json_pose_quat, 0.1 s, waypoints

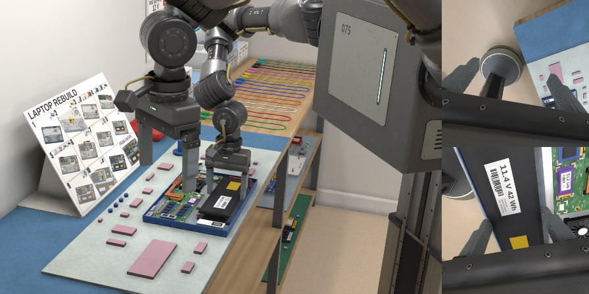R 239 -403 52, 0 0 -100, 82 -57 0, 79. L 531 123 371, 0 0 -100, 34 -94 0, 110. Base. Camera 742 982 766, -31 -88 -37, -95 31 4
{"right": {"position": [0.239, -0.403, 0.052], "rotation": [0.002, -0.887, -0.462, -0.001], "gripper": 0.079}, "left": {"position": [0.531, 0.123, 0.371], "rotation": [0.002, -0.985, -0.174, 0.000], "gripper": 0.110}, "base": [0.000, 0.000, 0.000]}

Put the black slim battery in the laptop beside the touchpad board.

{"right": {"position": [0.240, -0.402, 0.046], "rotation": [0.001, -0.886, -0.463, -0.004], "gripper": 0.070}, "left": {"position": [0.531, 0.124, 0.370], "rotation": [0.001, -0.986, -0.168, 0.001]}}
